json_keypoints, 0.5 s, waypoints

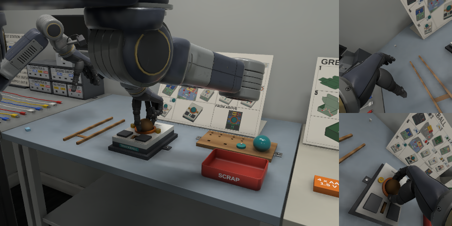R 423 -4 68, 0 0 -100, 100 0 0, 48, tips 15 14 125, 24 77 126, 7 78 126, -10 40 66, -21 39 60. L 463 280 153, 0 0 -100, -100 0 0, 96, tips 15 12 123, 21 -106 124, 4 -106 125, -13 -107 122, -28 -104 102. Base. Camera -270 -466 382, 83 45 -32, 48 -88 0
{"right": {"points": [423.0, -4.5, 187.5, 388.8, -4.3, 67.5, 457.0, -4.4, 67.5], "thumb": [15.1, 14.2, 124.7], "index": [23.8, 77.4, 125.7], "middle": [6.5, 77.5, 125.7], "ring": [-10.1, 39.9, 66.2], "little": [-20.8, 39.0, 59.7]}, "left": {"points": [463.6, 279.6, 272.6, 405.3, 279.5, 152.8, 521.3, 279.5, 152.5], "thumb": [15.1, 12.0, 123.1], "index": [21.1, -105.7, 124.2], "middle": [4.0, -106.2, 125.3], "ring": [-12.5, -106.9, 121.5], "little": [-28.1, -104.4, 102.2]}, "base": [0.0, 0.0, 0.000]}

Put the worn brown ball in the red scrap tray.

{"right": {"points": [422.7, -4.8, 204.1, 396.7, -4.6, 84.2, 448.3, -4.6, 84.1], "thumb": [15.2, 26.3, 123.3], "index": [23.6, 69.1, 125.2], "middle": [6.5, 70.9, 123.9], "ring": [-10.0, 40.2, 61.2], "little": [-20.1, 39.6, 54.9]}, "left": {"points": [463.8, 279.6, 272.7, 405.6, 279.6, 152.8, 521.6, 279.5, 152.6]}, "base": [-0.2, 0.0, 0.000]}
